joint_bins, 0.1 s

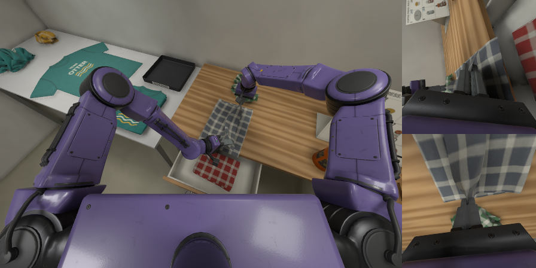R joints 105 25 45 71 91 66 -139, 635 -231 935, 15 -9 -98, 37 93 -2, 3. L joints 103 -1 35 112 -52 49 45, 386 -137 917, 31 -85 -42, -14 39 -91, 6. Torso joints 824. Base. Head 0 62. Camera 115 0 1522, 47 0 -88, 0 -100 0

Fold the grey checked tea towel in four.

124 123 126 119 128 134 124 12 128 123 129 124 135 123 129 0 128 128 128 128 128 128
